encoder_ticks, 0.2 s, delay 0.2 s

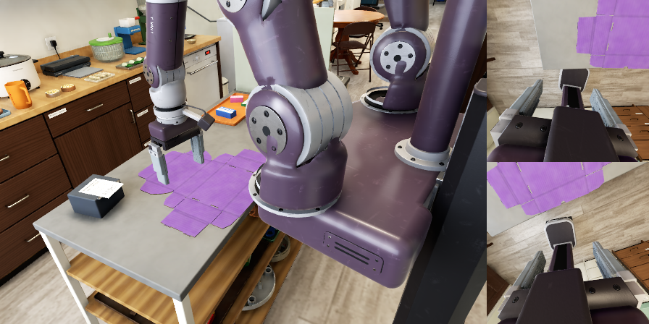R joints -10 12 27 126 0 15 10, 319 -144 282, 0 0 -100, 0 -100 0, 94. L joints -7 21 25 112 0 22 7, 387 145 274, 0 0 -100, 0 -100 0, 94. Torso joints 938. Base. Camera -137 510 673, 57 -62 -53, -76 -65 -5
1935,2186,2351,3486,2048,2217,2161,94,1963,2284,2336,3319,2050,2301,2131,94,938,0,0,2048

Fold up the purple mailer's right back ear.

1932,2185,2351,3487,2046,2217,2166,94,1965,2283,2337,3321,2051,2299,2128,94,938,41,-103,2098
